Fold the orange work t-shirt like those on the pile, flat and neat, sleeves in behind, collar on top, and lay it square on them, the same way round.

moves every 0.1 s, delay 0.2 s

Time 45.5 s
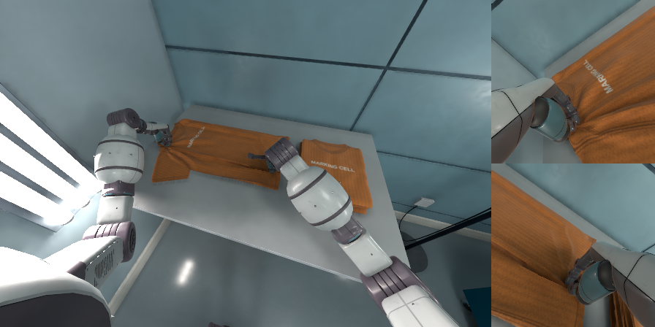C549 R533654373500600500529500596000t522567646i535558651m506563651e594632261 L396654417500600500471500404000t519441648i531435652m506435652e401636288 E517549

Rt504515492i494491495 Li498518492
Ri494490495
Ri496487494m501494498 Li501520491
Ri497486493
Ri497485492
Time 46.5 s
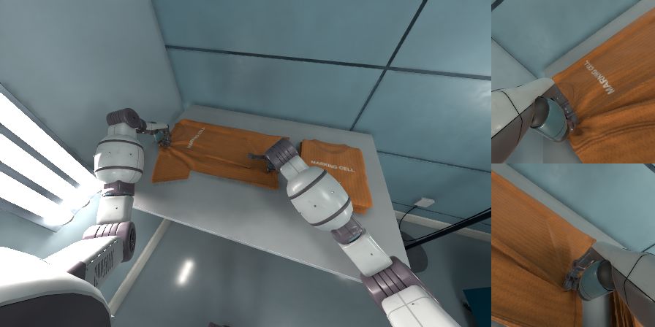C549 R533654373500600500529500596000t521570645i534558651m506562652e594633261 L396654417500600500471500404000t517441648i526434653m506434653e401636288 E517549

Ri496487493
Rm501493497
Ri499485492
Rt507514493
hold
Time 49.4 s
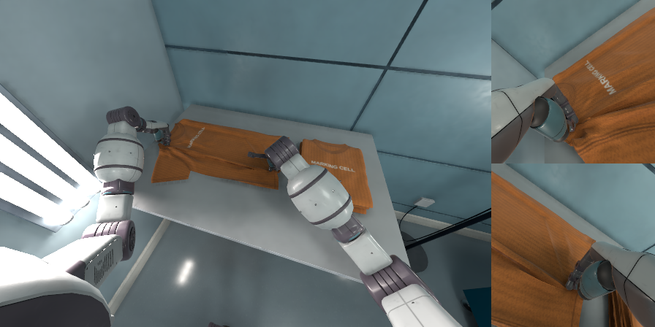C549 R533651373500600500529500596000t519571645i530559652m505563653e594631262 L396651417499600500471499404000t517441648i526433653m506434653e401634289 E517549

R501489505 L501489505t504508505i503500501m500501502
Li503502502m500502502
R500500500 Li501503501
Rt506513493 Lt502495499i500505498m500503499
R499500498t505509496i499488493m501494497 L500500498t502490497i499507497m500504498
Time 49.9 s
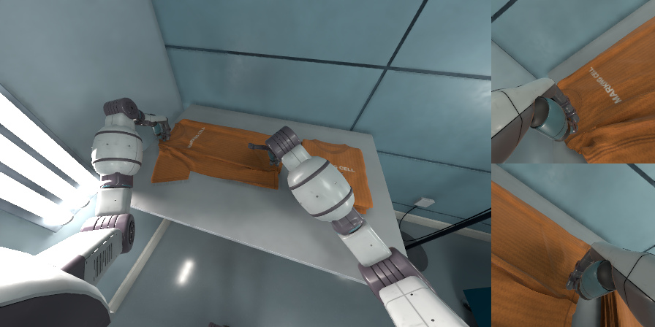C549 R533645375500600500529500596000t519571645i530559652m505563653e594629265 L397645419499600499471499404000t520449653i530433655m506435655e400632292 E517549

R498501494t503498501i500496496m500499499 L499500493t502495498i500502498m500500499
R497501489t501480507i501509500m499506501 L499501487t501505500i500496500m500494500
R495501483t500470509i500517503m499511503 L498501480t501510501i500493500m500491500
R494502479t499470509i501516504 L498501476m500492500
R494503479i502515505m499509503 L497502475
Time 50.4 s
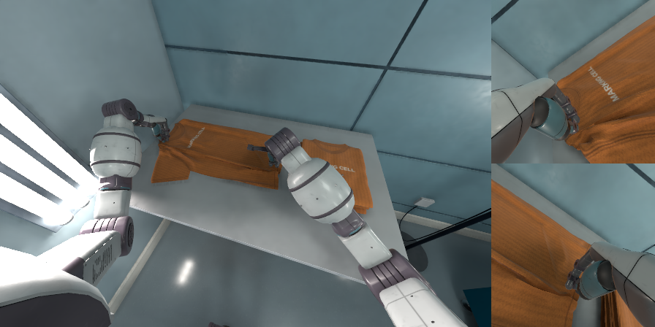C549 R532645372500600500529500596000t519571644i532560649m504564653e594631263 L397645415499600500471500404000t521449652i530432654m506433654e399635287 E517549

R495503481t498470510 L498503477500500499500t500502500
R495505483t498470509i503515506 L498504479
R495506484t497469509i504515506e504504490 L498506481
R496509485i504515506 L497508482
R498510488t496471508i504515506m499508503 L497510484
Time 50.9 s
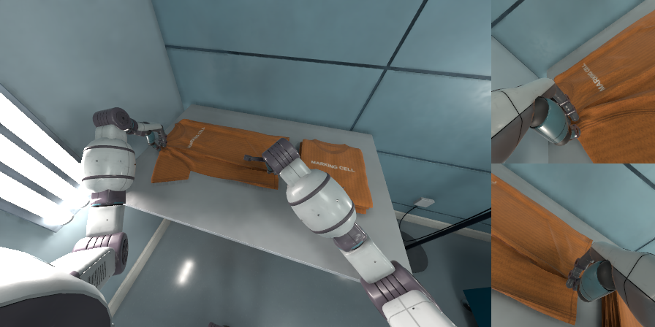C549 R529647362500600500529500596000t519570643i532561650m504566653e595635257 L395647403500600501471501404010t521457653i530427655m506427654e397640276 E517549

R499510492 L498511488
R499508495t500495501i500501501m501501500 L499509494e503505493
Rt502499501i498499500m502500500 L500505498e504503498
Rt503501501i497499499
R500500500i497499499 L500500500
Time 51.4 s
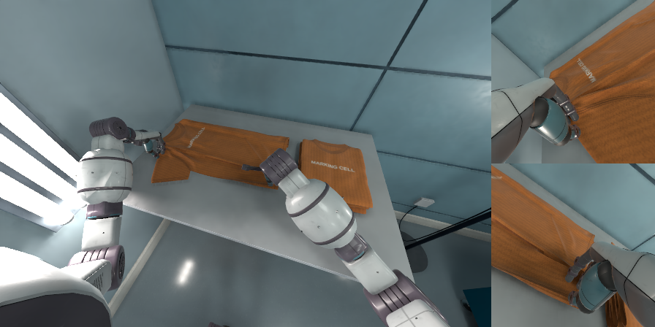C549 R528651357500600500529500596014t516540652i536576656m503574656e596637253 L394651397500600500471500404010t521457653i530427655m506427654e398643271 E517549

Rt502501500m501500499
Rt502501500i498499499
Ri499499500
R500501500i499499500
Rt501501501 L500501500
R500502500i499500500 L500502500
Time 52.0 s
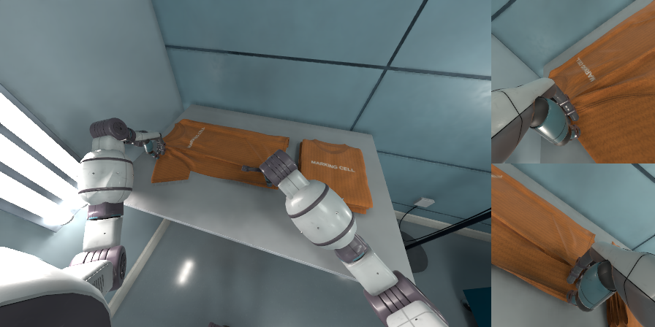C549 R528652356500600500529500596012t520542652i531574655m505574655e596637253 L394652396500600500471500404010t521457653i530427655m506427654e398643271 E517549

R500502500i499500500m500499500 L500502500
R500502500t501501500 L500502500
R500502500t501500500 L500502500
R500502500 L500502500
R500502500 L500502500
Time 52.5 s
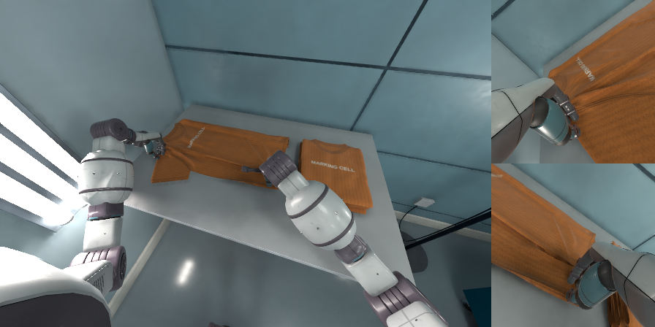C549 R528652356500600500529500596010t520543653i530574655m505573655e596637252 L394653397500600500471500404010t521457653i530427655m506427654e398643271 E517549

hold
Ri499499500
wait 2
Ri500500499
R500501500
R499501498 L499501499
R499501496 L499501497
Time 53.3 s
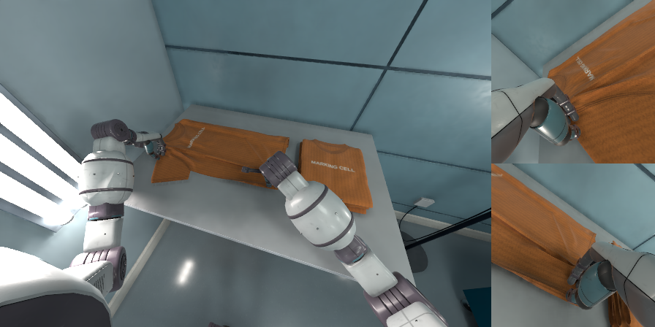C549 R528653356500600500529500596010t521543653i530573654m505573655e595637252 L394653397500600500471500404010t521457653i530427655m506427654e398643270 E517549

R498501494 L498501494
R497501492 L498502492
R497501491i500500501m501501500 L498502492
R497502490t501500500 L498502492
R497502490 L497502492i501500500
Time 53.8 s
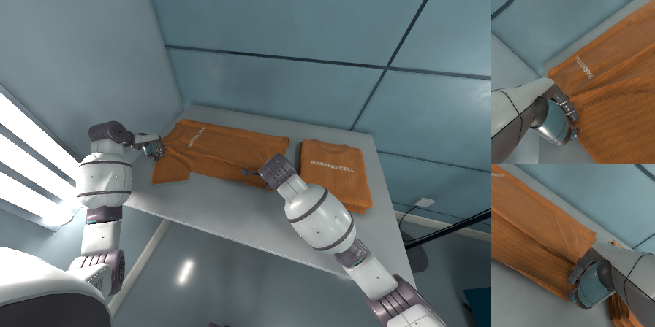C549 R527653353500600500529500596010t521543653i530573654m506573655e595638250 L394653394500600500471500404010t521457653i530427655m506427654e398644268 E517549

R496502490 L497502491
R497502490i501500500 L497502491t500501500
R497502490t500499500 L497502492
R497502490i501499500m499500500 L498502492
R497502490 L498502492i499500500
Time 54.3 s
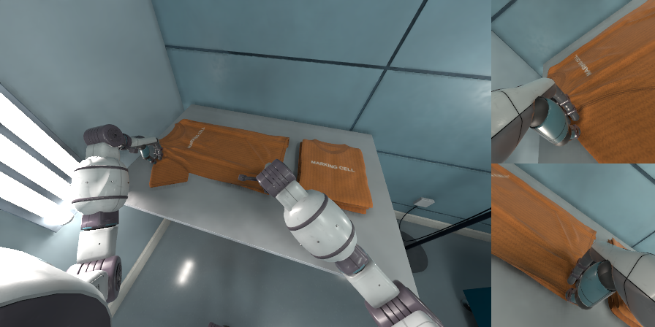C549 R526653348500600500529500596010t522543653i530574655m506574655e595640247 L392653389500600500471500404010t521457653i531427655m506427654e397645264 E517549

R498502490i500499499 L497502492
R498502491 L497502493
R498502494i499499499 L498502494
R498501496 L499502496
Rt499500500
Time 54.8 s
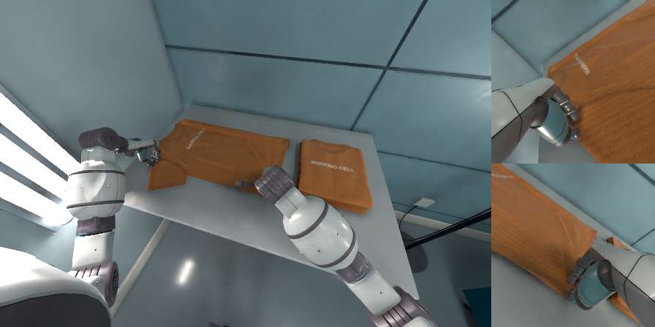C549 R524653343500600500529500596010t522543653i530573654m505574654e595641245 L391653385500600500471501404010t521457653i530427655m506427654e396645260 E517549

Rm501500500
Lt500501500
Rm501499500
hold
L500501500
R501499501i500500501m499500500 L500499500t500501500
R501496501t500499500i500501500m499501500 L500496501t500502500i500499500m500499500
R501493501500499501500i500501500 L501493501500501501500t500501500
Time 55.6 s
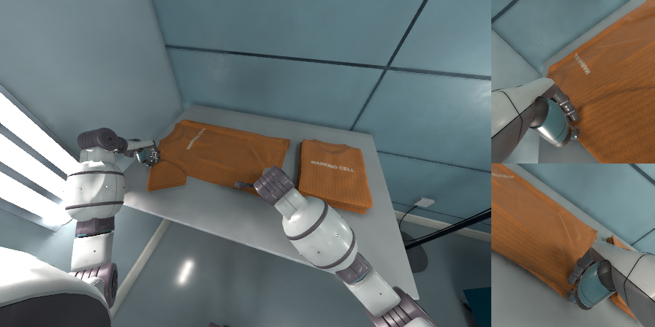C549 R524653343500600500529500596010t521543653i530573655m506573654e595641244 L391653385500600500471500404011t521458653i530427655m506427654e396645260 E517549

R501491502t500498500i500502500m500503500 L501491502t500502500i500497500m500497500
R501491504t500497500i500504500m500504500 L501491504t500502500i500497500m500497500
R501492506i500503500m500503500 L502492507t500502500
R501494509t500495500i500505500m500505500 L503494511t500505500i500495500m500495500
R502495512501500500500t500498500i500502500m500502500 L503495514t500502500i500498500m500497500
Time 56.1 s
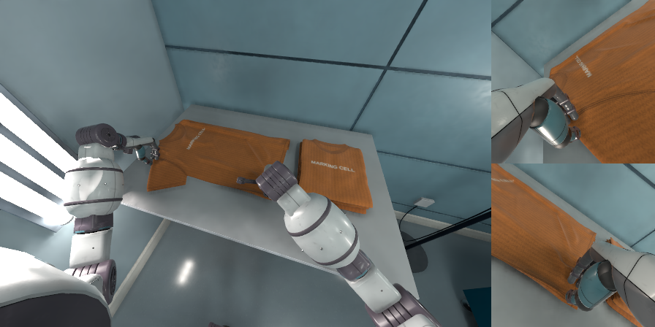C549 R525649344499600500528500596016t521540653i530576654m506577654e595640247 L391649386499600500471500404017t521460653i530424655m506424654e394644263 E517549

R503496515t500495500i500504500m500504500 L503496515t500505500i500495500m500495500
R503497516501500499500t500498500i500502500m500502500 L503496516501500500500t500502500i500498500m500498500
R502497516t500495500i500505500m500505500e500494511 L503498516t500505500i500495500m500495500
R502499515t501498500i500502500m500502500e500495510 L503499516t501502500i500498500m500498500
R503499514t501495500i500504500m500504500e500496508 L503500515t501505500i500495500m500496500
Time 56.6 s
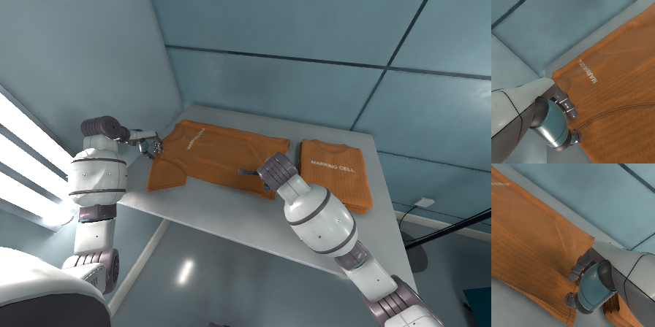C549 R526647352500600501528499596026t521535653i530581654m506581654e594638252 L393647394500600500471500404027t521465653i530418654m506418654e395641270 E517549

R503501513t500498500i500502500m500501500 L503501514t500502500i500498500m500498500
R503501513t500495500i500505500m500505500 L504501514t500505500i500495500m500495500
R503502513t500498500i500502500m500502500 L504502513t500502500i500498500m500498500e507498511
R503502513t500495500i500504500m500505500 L503502513t500505500i500496500m500496500
R502502512t500498500i500501500m500502500 L502503513t500502500i500498500m500498500
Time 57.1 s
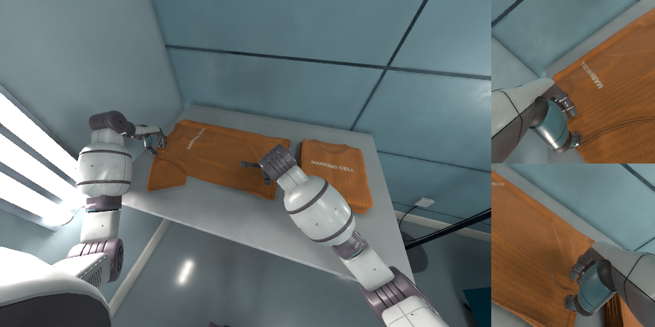C549 R527647359500600501528499596037t521529653i530587654m506587654e594636256 L395647402500600500471500404038t521471653i530412655m505412654e396639277 E517549

R502503510t500495500i500505500m500505500 L502503512t500505500i500495500m500495500
R501502508t500498500i500502500m500501500 L502503509t500502500i500498500m500498500
R501503505t500495500i500505500m500504500 L502502506t500505500i500496500m500496500
R501502503t500493500i500506500m500506500 L501501504t500507500i500494500m500494500
Rt500490500i500509500m500510500 Lt500510500i500491500m500490500
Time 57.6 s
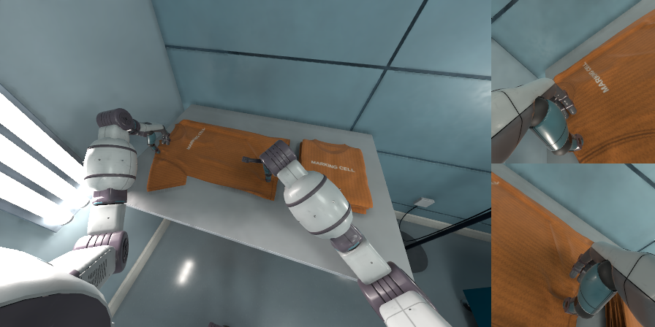C549 R528648364500600501528499596045t521525653i530591655m505591654e593635258 L396649408500600500471500404047t521475653i530408655m505408654e398638281 E517549

R500500501t500489500i500511500m500511500 Lt500511500i500490500m500490500
hold
hold
hold
R500504500 L500503499501500499500
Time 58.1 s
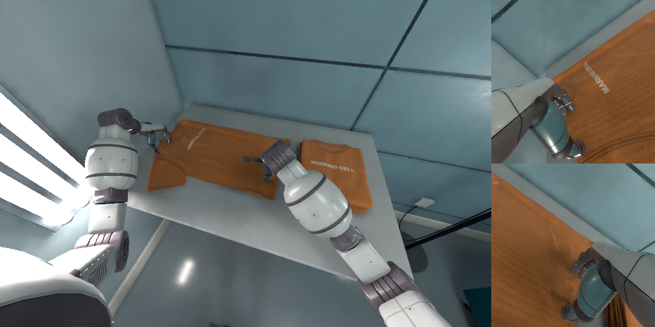C549 R529649365500600501528499596071t521512653i530604655m505604654e593635258 L396649408500600501471501404071t521488653i530396655m505396654e398638281 E517549

R499507500 L500506499
R499509500500501500500 L500508499
R499508501 L500507499500499499500
R500505501 L500506499
hold
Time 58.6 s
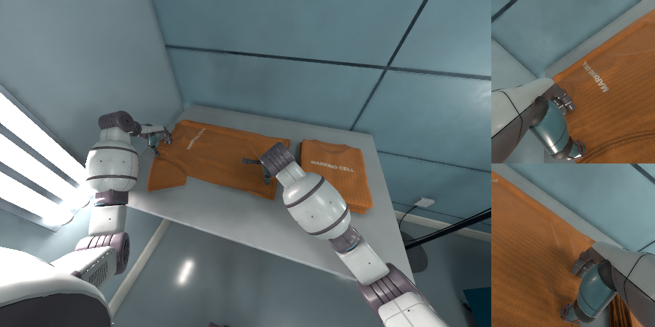C549 R528652365500600501529499596072t521512653i530604655m505604654e592636257 L396652408501600502471502404072t521488653i530396655m505396654e399639279 E517549

hold
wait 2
R500502500 L500501500
R500503500 L500503500
R500504500 L500504500
R500504500 L500504500
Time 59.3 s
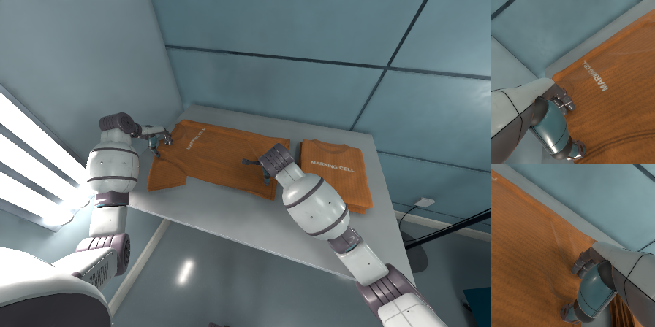C549 R528653365500600501529499596072t521512653i530604655m505604654e592636256 L396653408501600502471502404072t521488653i530396655m505396654e399639279 E517549

R500504500 L500504500
R500505500 L500505500
hold
R500504500t501500500m501500500
Lt501500500
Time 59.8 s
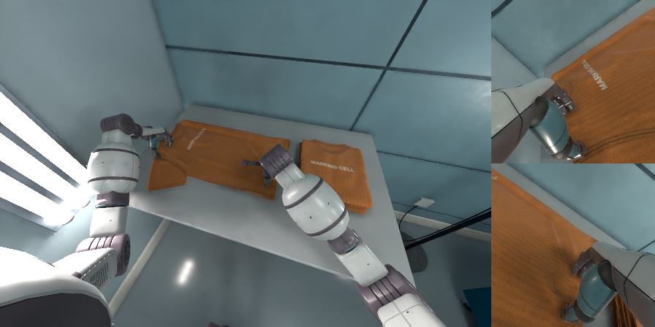C549 R528653365500600501529499596072t521512653i530604655m506604654e592636257 L396654408501600501471501404072t521488653i530396655m505396654e399639279 E517549

Lt501500501
Lm501499501
hold
Rt500502500i500498500m500499500 L500505500501500500500t501498500i500502500m500502500
R500504502t500505500i500497500 L500505501t501496500i500503500
R500504503t500512500i500493500m500497500 L500504503t501488499i500508500m500504499
R500504503501500500500t501520498i500488499m500494499 L501504504t502479498i500513499m500507499
R501504504t501523498i500486499m500492499 L501505504t502478497i500514499m500508499
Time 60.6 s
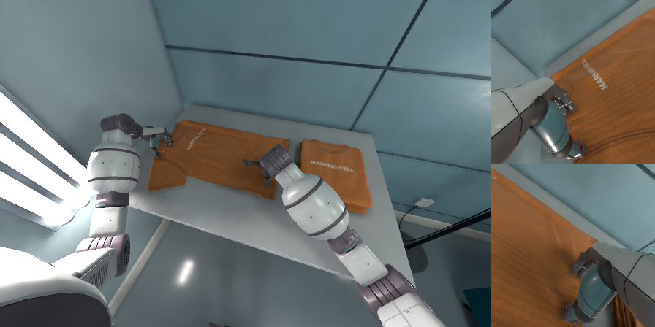C549 R528653366500600501529499596067t521515653i530602655m506603654e591636257 L396653408500600501471501404067t521486653i530399655m506398654e399639280 E517549

Rt502520497i500487498m500491499 L501504503t501481497i500513498m500509499
R501504503i500491499m500491500 L501504503t500491499i500508499m500508500
R501503503500500500500t500503500i500495500 L501503503t499499501i500504500
R501503503t499498501i500499500 L501503503t500503502m500503501
R501504503t499494502i500502501 L500504503t500505502i500498501m500501501
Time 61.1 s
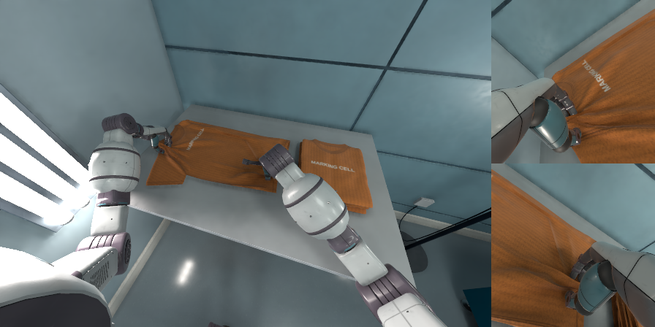C549 R529654367500600502529498596028t523539650i530585653m506590653e592636257 L397654410501600502471502404030t522463651i530415653m506410653e399639280 E517549

R501504503t499491502i500504501m500501501 L500504503t499508502i500496501m500499501
R501504503t499488502i500506501 L501504503t499510502i500494501
R501505503t499491502i500503501m499499501 L501505503t499508501i500498500m500501500
R501505503t499492502 L500505503t499508501i500499500m500501500
R501505503t499497502m500500501 L500505503t499503501i500501500
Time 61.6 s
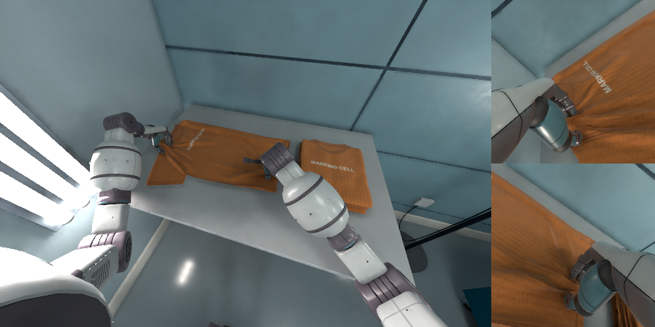C549 R529654369500600502529498596037t522532652i530589654m506590654e591636258 L397654411501600502471502404037t522468653i530411654m506411654e400639282 E517549

R501505503t499499501i500497500m500498500 L500505503t500499500
R501505502t500506499i500495499 L501505503t500490498i500505499m500503499
R501505503t501515497i500490498m500495499 L501505503t501482496i500510498m500506499
R502505504t502522494i500487497m500493498 L501504504t501480495i500512497m500506498
L501504504t501486497i500509498m500505499
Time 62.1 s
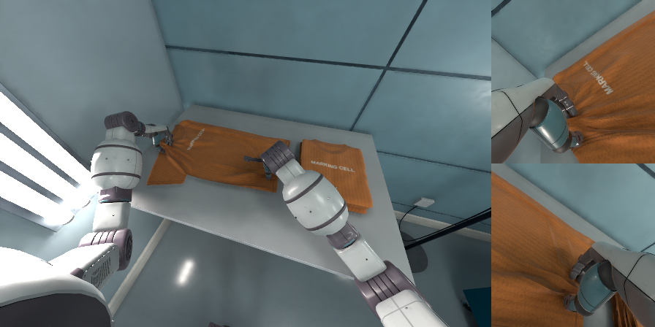C549 R529653370500600501529499596030t522534652i530583654m506586654e591635259 L397654412501600502471502404027t522462651i530416653m506414654e400638283 E517549

R501503503t501511497i500493499m500495499 L501503503t501491498i500506499m500504499
R501503502t500505499i500496499m500496500 L500502502t500495499i500505499m500504500
R501503502i500496499 L500503502t500495499i500505499m500504500
Rt500506499i500495499m500496500 L500503502t500495499i500505499m500504500
R500503501 Lt500494498i500506499
